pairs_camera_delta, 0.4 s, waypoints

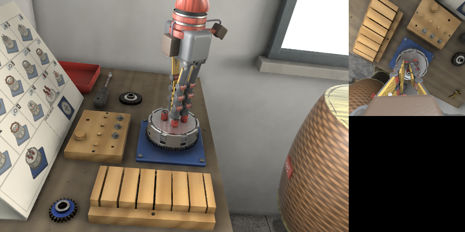R 5 -22 607, -12 83 55, -56 -51 65, 14. Base. Camera 1256, 12 -83 -55

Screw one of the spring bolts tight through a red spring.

position x=-1 y=+2 z=+0 rotation rx=+6.5 ry=-46.3 rz=-30.6 | base forward=+0 left=+0 turn_left=+0.0
